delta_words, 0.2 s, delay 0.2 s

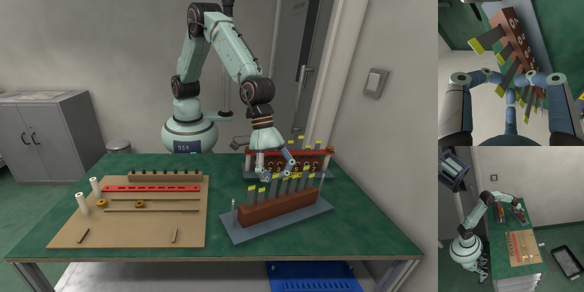R 152 352 460, 19 90 -39, 63 20 75, 22, tips 0 -22 133, 13 7 130, -18 10 133. Base. Camera 493, 0 47 88, 100 0 0

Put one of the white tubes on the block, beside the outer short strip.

R up 10 open 2t500499500i501501500m499501500 B500500500
